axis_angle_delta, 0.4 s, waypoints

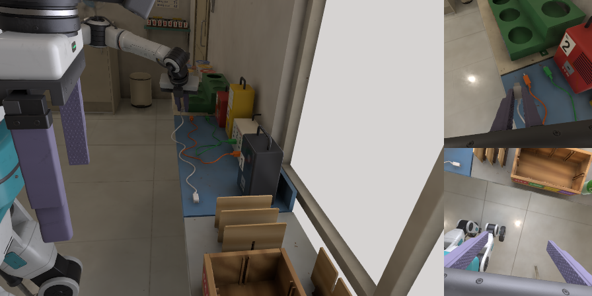R 301 -360 278, 0 0 -100, 0 -100 0, 128. L 551 438 69, 18 54 -82, 95 -31 1, 17. Base. Camera 378 -673 488, 26 85 -46, 96 -25 8

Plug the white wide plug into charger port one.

right position: 0.0 0.0 0.0
left position: 2.7 -10.0 2.6; rotation: 0.00 0.01 -1.00 35.0; gripper: 0.0
base: 0.0 0.0 0.0
